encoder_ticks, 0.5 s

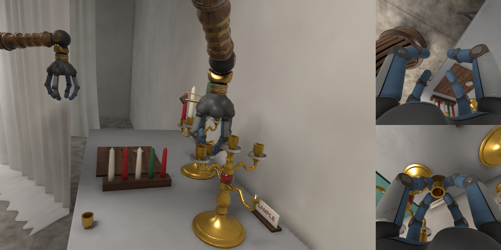R joints 62 92 -115 91 92 -65 42, 676 -479 223, 0 1 -100, 97 -24 0, 39, tips 0 -29 179, 29 0 179, 0 30 179, -29 0 179. L joints 84 67 -100 132 66 -98 -83, 471 359 259, 0 0 -100, 66 75 0, 59, tips 0 40 179, 39 0 179, 0 -39 179, -39 0 179. Torso joints 465. Camera 93 -936 468, 69 68 -24, 71 -69 11
2758,3095,740,3084,3097,1314,2522,39,0,-29,179,29,0,179,0,30,179,-29,0,179,3003,2805,911,3549,2797,931,1103,59,0,40,179,39,0,179,0,-39,179,-39,0,179,465

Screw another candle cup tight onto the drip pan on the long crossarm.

2761,3090,747,3088,3088,1309,1923,39,0,-29,179,29,0,179,-1,30,179,-30,1,179,3003,2805,912,3549,2799,931,1103,59,0,41,179,39,0,179,0,-39,179,-39,0,179,464
